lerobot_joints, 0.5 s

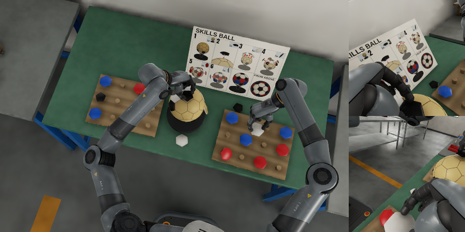R joints 90 56 -90 64 148 -93 -67, 561 -209 991, -41 -5 -91, -13 99 0, 20, tips 16 22 123, 26 72 125, 6 45 65, -13 43 58. L joints 57 44 -29 91 83 -80 21, 638 91 1057, -28 -32 -91, -84 54 7, 12, tips 16 -27 123, 25 -65 125, 6 -44 67, -13 -42 59. Torso joints 626. Base. Camera 103 66 2334, 32 5 -95, 14 -99 0
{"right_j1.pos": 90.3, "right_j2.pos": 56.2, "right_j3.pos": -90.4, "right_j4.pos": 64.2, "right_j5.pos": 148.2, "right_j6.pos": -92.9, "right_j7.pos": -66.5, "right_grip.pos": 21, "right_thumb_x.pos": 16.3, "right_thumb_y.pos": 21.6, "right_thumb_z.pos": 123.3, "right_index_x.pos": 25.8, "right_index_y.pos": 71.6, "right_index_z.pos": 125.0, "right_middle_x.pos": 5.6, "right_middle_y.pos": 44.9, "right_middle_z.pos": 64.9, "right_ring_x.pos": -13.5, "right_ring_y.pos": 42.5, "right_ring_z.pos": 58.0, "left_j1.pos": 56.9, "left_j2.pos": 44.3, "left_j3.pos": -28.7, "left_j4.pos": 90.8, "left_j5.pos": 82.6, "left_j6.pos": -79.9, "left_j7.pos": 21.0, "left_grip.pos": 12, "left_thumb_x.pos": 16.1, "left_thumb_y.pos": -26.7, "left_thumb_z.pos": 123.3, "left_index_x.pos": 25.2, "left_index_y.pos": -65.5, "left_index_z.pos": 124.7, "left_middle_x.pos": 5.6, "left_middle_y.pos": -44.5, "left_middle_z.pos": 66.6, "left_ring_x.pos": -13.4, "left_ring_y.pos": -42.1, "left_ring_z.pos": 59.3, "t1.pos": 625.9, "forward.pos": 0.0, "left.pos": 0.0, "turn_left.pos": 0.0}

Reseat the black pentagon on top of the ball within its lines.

{"right_j1.pos": 90.3, "right_j2.pos": 56.3, "right_j3.pos": -90.4, "right_j4.pos": 64.2, "right_j5.pos": 148.2, "right_j6.pos": -92.9, "right_j7.pos": -66.5, "right_grip.pos": 5, "right_thumb_x.pos": 17.3, "right_thumb_y.pos": 27.5, "right_thumb_z.pos": 122.3, "right_index_x.pos": 25.8, "right_index_y.pos": 66.5, "right_index_z.pos": 124.0, "right_middle_x.pos": 5.6, "right_middle_y.pos": 44.9, "right_middle_z.pos": 64.5, "right_ring_x.pos": -13.5, "right_ring_y.pos": 42.5, "right_ring_z.pos": 58.1, "left_j1.pos": 57.0, "left_j2.pos": 40.9, "left_j3.pos": -25.1, "left_j4.pos": 80.6, "left_j5.pos": 91.9, "left_j6.pos": -82.6, "left_j7.pos": 16.6, "left_grip.pos": 0, "left_thumb_x.pos": 16.9, "left_thumb_y.pos": -30.0, "left_thumb_z.pos": 123.0, "left_index_x.pos": 25.2, "left_index_y.pos": -61.7, "left_index_z.pos": 123.8, "left_middle_x.pos": 5.6, "left_middle_y.pos": -44.5, "left_middle_z.pos": 66.3, "left_ring_x.pos": -13.5, "left_ring_y.pos": -42.0, "left_ring_z.pos": 59.0, "t1.pos": 625.9, "forward.pos": 0.0, "left.pos": 0.0, "turn_left.pos": 0.0}
